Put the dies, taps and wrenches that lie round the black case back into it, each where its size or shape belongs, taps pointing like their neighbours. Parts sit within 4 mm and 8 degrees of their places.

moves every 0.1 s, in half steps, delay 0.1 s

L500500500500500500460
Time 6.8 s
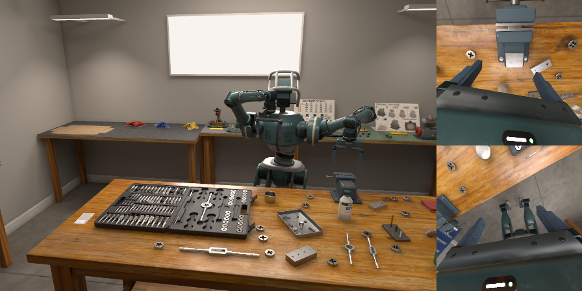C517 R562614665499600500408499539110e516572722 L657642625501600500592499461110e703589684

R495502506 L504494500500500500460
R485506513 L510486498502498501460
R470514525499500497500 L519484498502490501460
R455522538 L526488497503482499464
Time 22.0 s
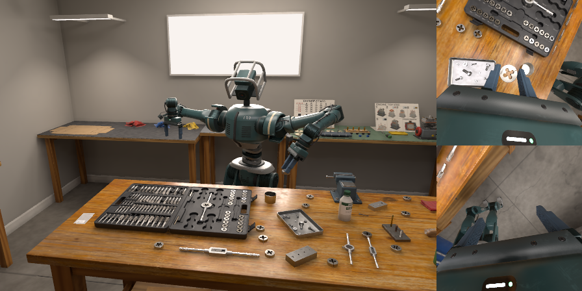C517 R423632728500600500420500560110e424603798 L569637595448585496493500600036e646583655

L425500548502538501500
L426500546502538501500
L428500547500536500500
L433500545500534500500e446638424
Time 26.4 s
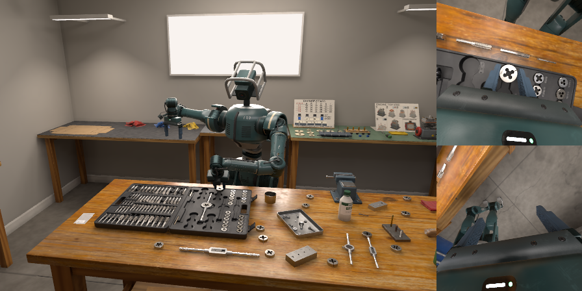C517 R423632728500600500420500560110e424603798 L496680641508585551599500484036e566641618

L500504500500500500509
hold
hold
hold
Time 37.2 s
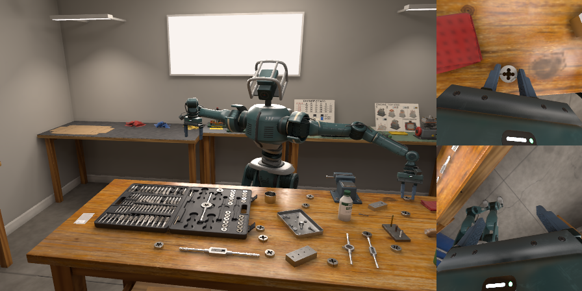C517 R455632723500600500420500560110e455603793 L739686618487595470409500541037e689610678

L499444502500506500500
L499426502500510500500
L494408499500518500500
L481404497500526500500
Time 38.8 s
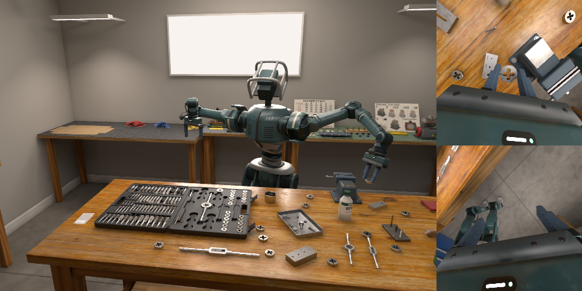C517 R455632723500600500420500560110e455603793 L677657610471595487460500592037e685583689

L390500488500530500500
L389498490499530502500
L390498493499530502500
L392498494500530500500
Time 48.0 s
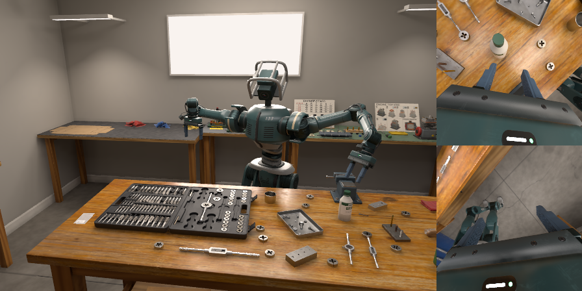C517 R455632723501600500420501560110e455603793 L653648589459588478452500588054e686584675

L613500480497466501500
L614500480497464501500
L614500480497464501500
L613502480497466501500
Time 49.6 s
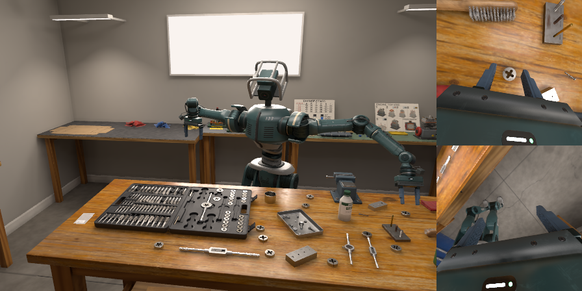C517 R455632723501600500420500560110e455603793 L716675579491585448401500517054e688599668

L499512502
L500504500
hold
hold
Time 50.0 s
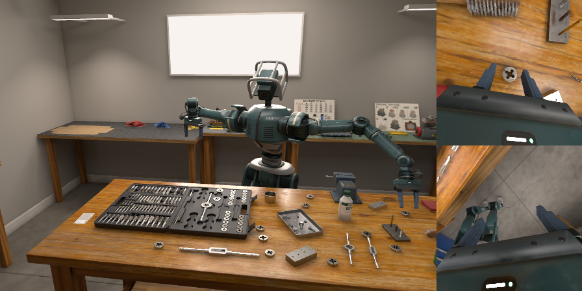C517 R455632723500600500420500560110e455603793 L716679579492585448401500516054e688601667

hold
L497508501
L495514502
L492516503
L492516503
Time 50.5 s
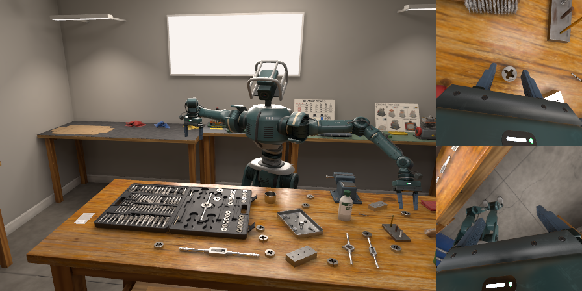C517 R455632723500600500420500560110e455603793 L716681579492585448401500516054e688601667

L496518500
L498518499
L500518500
L500516500
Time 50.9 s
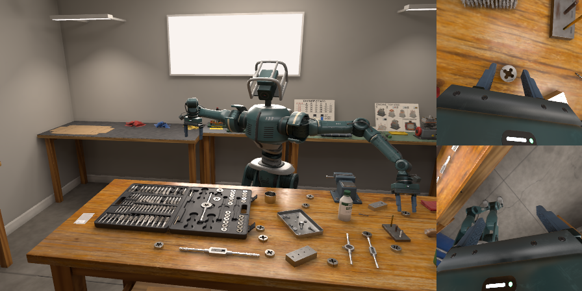C517 R455632723500600500420500560110e455603793 L715685579492585448401500516054e688603667

L498510499
L500504500
hold
L500500500500500500475
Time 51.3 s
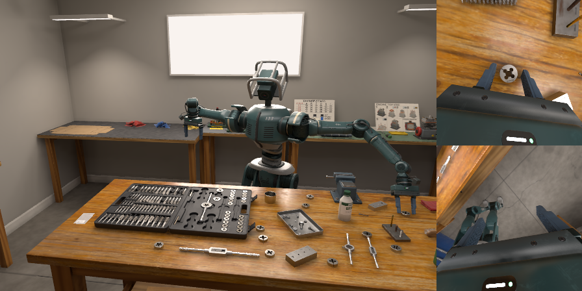C517 R455632723500600500420500560110e455603793 L715686579492585448401500516054e688604666

hold
hold
hold
hold
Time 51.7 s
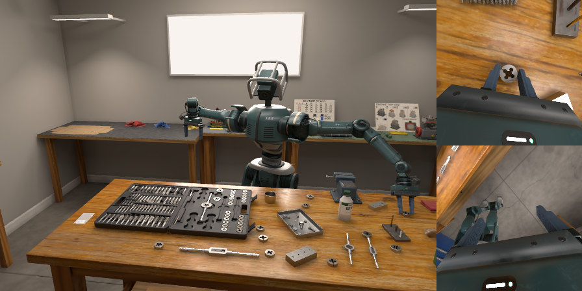C517 R455632723500600500420500560110e455603793 L715687579492585448401500516037e688604666

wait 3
L500490500
L500476500
L502458501
L500440500
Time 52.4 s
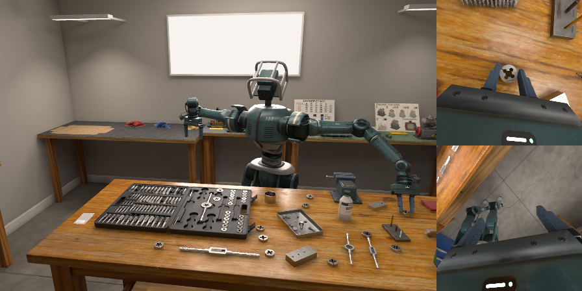C517 R455632723500600500420500560110e455603793 L715684579492585448401500516037e688603667

L499424502
L499414502
L500420500
L500434500
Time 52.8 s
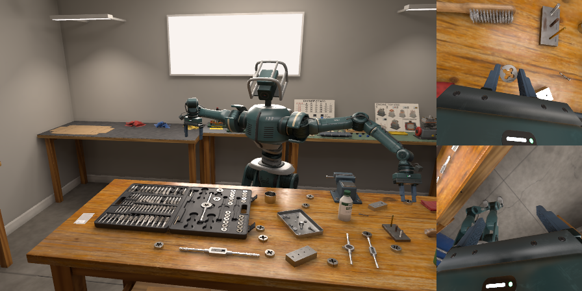C517 R455632723500600500420500560110e455603793 L715669579492585449401500516037e688594670

L501454498
L500472500
L500488500
L500496500
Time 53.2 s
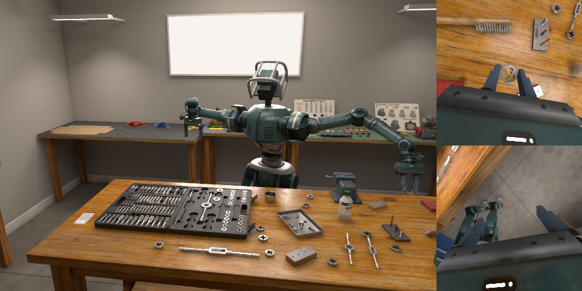C517 R455632723500600500420500560110e455603793 L715658579492585449401500516037e687589672

hold
hold
B500500499
B499501492
B497504478
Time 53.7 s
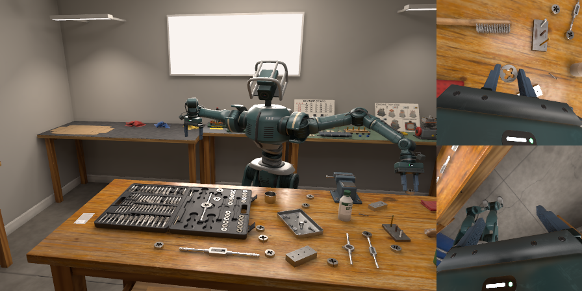C517 R455632723500600500420500560110e455603793 L714657579492585449401500516037e687589672

B494507462
B492510449
B491511439
B491513432
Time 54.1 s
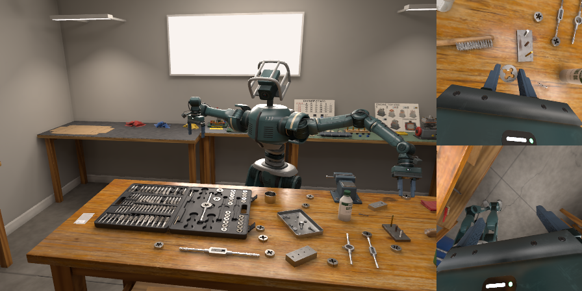C517 R460632738500600500428501570110e466603805 L699657563485585450404500528037e684589661

B491513429
B491513431
B491511437
B492510446
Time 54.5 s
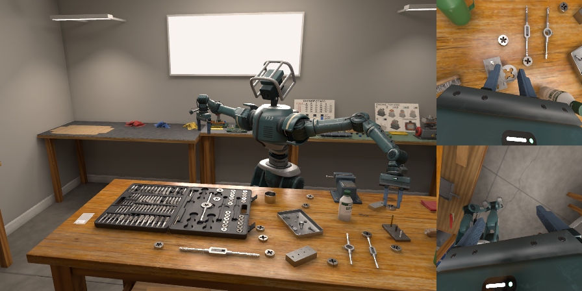C517 R472632761500600500445501583110e492603825 L669658540475585454412500548037e675589639

B494508458
B497505472
B499502488
hold
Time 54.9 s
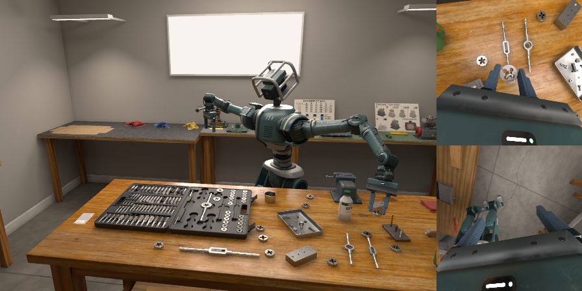C517 R480632773500600500455500589110e510603835 L651658530470585457418500557037e666589626

hold
hold
hold
hold
L491490505
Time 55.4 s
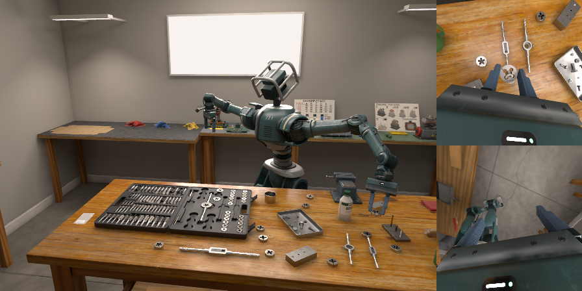C517 R480632772500600500454500589110e510603836 L651658530470585457418500557037e666589626

L481480511500502500500
L458482522500506500500
L436488531500510500500
L415494541500518500500
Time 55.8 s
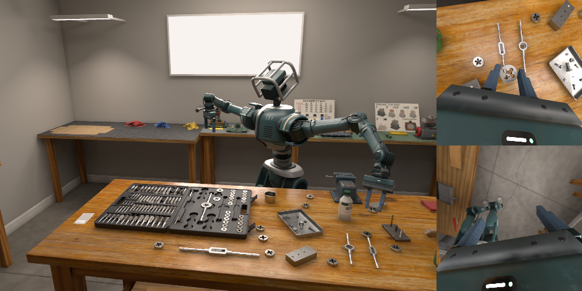C517 R480632772500600500454500589110e511603836 L646655533470585458419500559037e666586628

L403496548500526500500
L398498553502530501500
L398498553501530503500
L397498552499530502500
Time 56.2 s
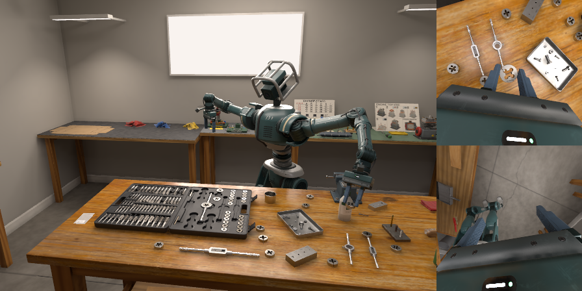C517 R480632772500600500454500589110e511603836 L626654542463586464430500572037e666581630

L397498552500530500500
L397500550500530500500
L397500550500530500500
L397500552500530500500
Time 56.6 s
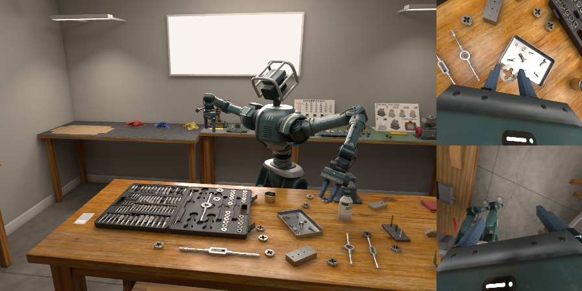C517 R480632772500600500454500589110e511603836 L603654553456585473448500585037e664579628

L397498552502530501500
L397498552502530501500
L399500551499530502500
L399500551499530502500
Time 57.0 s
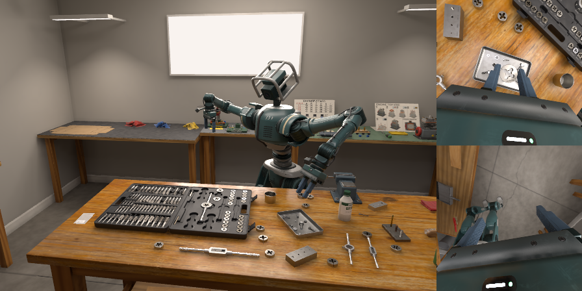C517 R480632772500600500454500589110e511603836 L578654566450586485471500596037e657579619

L397498550500530500500
L397500550500530500500
L398500553500530500500
L399498551502528501500
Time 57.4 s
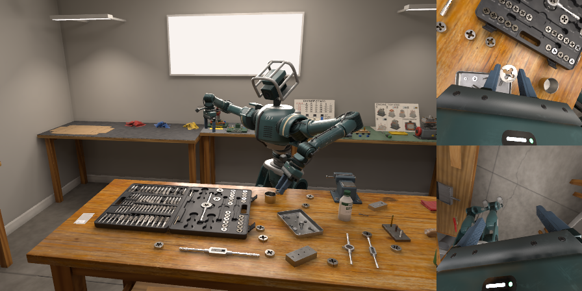C517 R480632772500600500454500589110e511603836 L558654575448586495491500600037e651584611

L399498551502528501500
L399500551499530502500
L399500551499530502500
L399500551500530500500e402624463
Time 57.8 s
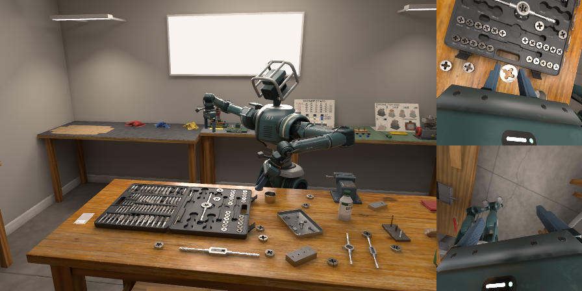C517 R480632772500600500454500589110e511603836 L536654586448585507513500599037e638601598

L397500552500530500500e385606475
L397498552500530500500
L400498553500528500500
L400500553499528502500
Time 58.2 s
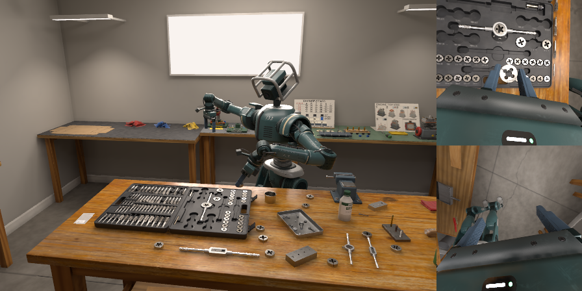C517 R480632772500600500454500589110e511603836 L514654597451585518535500594037e614624592

L399500551499528502500
L399500551499528502500
L402500550500530500500
L405506549500528500500
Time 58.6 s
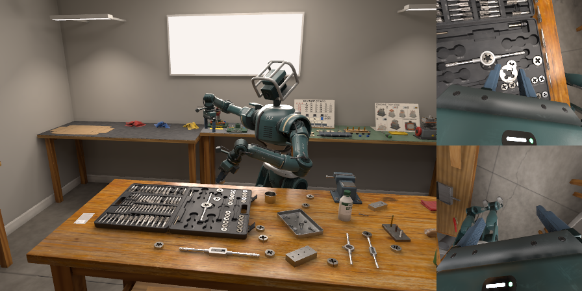C517 R480632772500600500454500589110e511603836 L492654608456585528554500584037e587631595

L407516548499528502500
L423538538499526502500
L442556527499524502500
L469566514501520503500
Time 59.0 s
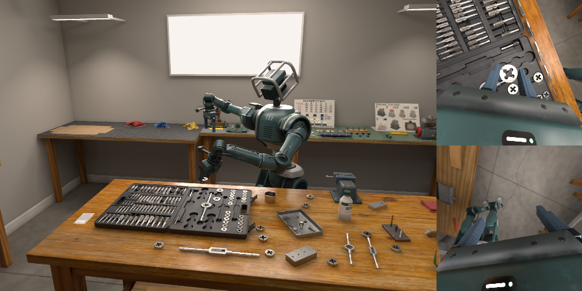C517 R480632773500600500454500589110e511603836 L473658618464586537571500571037e565631604

L491568505499516502500
L501558498500512500500
L501546498500508500500
L500534500500506500500e498504504
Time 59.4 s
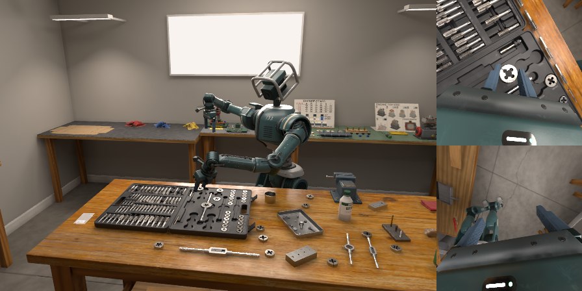C517 R480632772500600500454500589110e511603836 L469673619469585542580500560037e559635610

L501522498
L501510498
L500504500
hold
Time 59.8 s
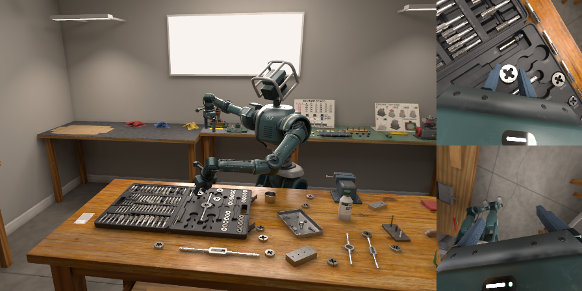C517 R480632772500600500454500589110e511603836 L469677619470585542581500558037e559636610

hold
hold
L506506496
L510514494
L507518495
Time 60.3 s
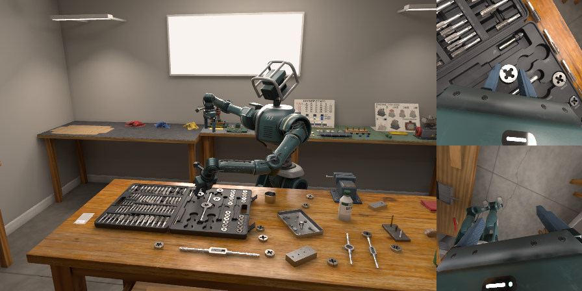C517 R480632773500600500454500589110e511603836 L470679619470585542581500558037e560636610

L503514499
L499508502
hold
L500500500
